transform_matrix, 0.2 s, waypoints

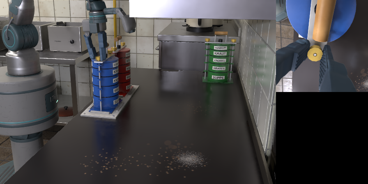R 471 -219 238, 7 -1 -100, 97 -22 7, 23. Base. Camera 770 -1426 505, -12 94 -32, 99 13 0
matrix: 0.219 0.974 0.065 0.471 0.976 -0.218 -0.014 -0.219 0.001 0.067 -0.998 0.238; gripper: 0.023
base: 0.000 0.000 0.000

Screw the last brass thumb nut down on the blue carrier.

matrix: 0.682 0.730 0.047 0.468 0.731 -0.680 -0.051 -0.225 -0.005 0.070 -0.998 0.239; gripper: 0.014
